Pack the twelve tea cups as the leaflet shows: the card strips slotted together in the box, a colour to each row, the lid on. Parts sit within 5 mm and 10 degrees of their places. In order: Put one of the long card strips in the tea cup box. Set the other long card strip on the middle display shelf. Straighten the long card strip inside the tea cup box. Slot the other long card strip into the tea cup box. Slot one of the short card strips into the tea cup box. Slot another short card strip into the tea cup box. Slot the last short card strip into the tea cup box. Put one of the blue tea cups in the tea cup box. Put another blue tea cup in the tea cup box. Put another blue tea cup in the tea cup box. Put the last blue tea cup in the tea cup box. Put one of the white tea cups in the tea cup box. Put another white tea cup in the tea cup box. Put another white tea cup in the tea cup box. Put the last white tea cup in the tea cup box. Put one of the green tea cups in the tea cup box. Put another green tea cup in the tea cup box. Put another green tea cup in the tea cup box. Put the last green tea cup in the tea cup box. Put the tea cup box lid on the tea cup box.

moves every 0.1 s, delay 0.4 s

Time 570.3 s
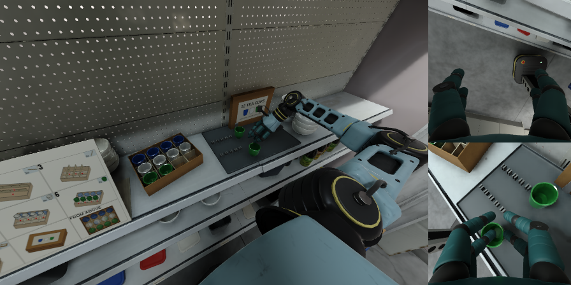C543 R546612377441581500525518595012t518486631i519514631m481514631r481486631e601563303 L370606208500600500574500567112t519566631i519434631m481434631r481566631e406564142 E458543

hold
R501507499
hold
hold
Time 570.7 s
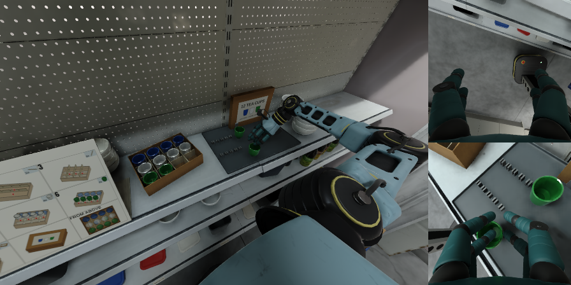C543 R547617377441581500525519595012t518486631i519514631m481514631r481486631e600563304 L370605208500600500574500567112t519566631i519434631m481434631r481566631e406564142 E458543

hold
Rt500503500i500497500m500491498r500508499
Rm500487496r500513495
Ri500497500r500511496
Rm500491496r500509495
Rm500487493r500514492
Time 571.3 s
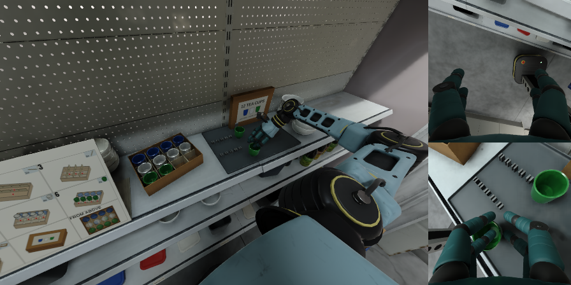C543 R547620377441581500525518595012t518486631i519514631m481514631r481486631e600563304 L370606208500600500574500567112t519566631i519434631m481434631r481566631e406564142 E458543

Rm500484491r500515492
Rr500515492
Rm500484491
hold
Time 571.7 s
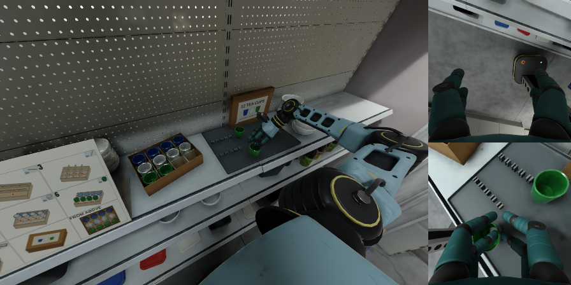C543 R547620377441581500525518595006t518489631i519511631m481507629r481492630e600563304 L370605208500600500574500567112t519566631i519434631m481434631r481566631e406564142 E458543

hold
R500490499
R500479499
R499464499e501502498
R496453498
R484446495500499501500
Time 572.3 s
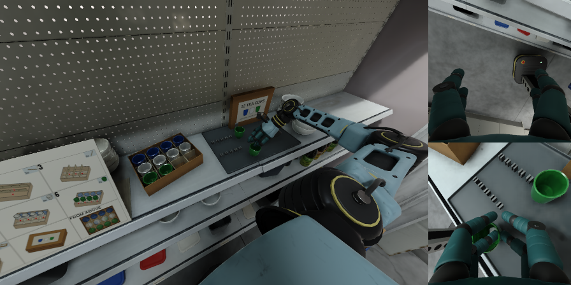C543 R547620377441581500525518595006t518489631i519511631m481507629r481493629e600563304 L370605208500600500574500567112t519566631i519434631m481434631r481566631e406564142 E458543

R470447491500497500500
R452459486500496500500
R438474483500496500500
R430486481500496501500
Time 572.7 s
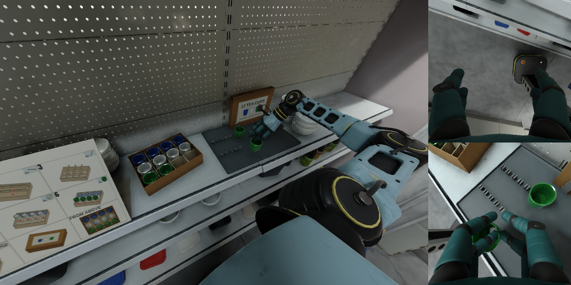C543 R546609377441581500525518595006t518489631i519511631m481507629r481493629e601563303 L370605208500600500574500567112t519566631i519434631m481434631r481566631e406564142 E458543

R427494480499496501500
R426497479500496501500
R426499479500496501500
R425499478500496501500
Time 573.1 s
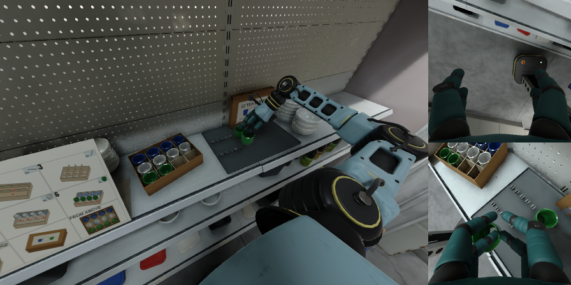C543 R531597373441581498522518596006t518489631i519511631m481507629r481493629e599561306 L370605208500600500574500567112t519566631i519434631m481434631r481566631e406564142 E458543

R425499478
R425499479500497501500
R425499479500496501500
R425500479500496501500e454485533
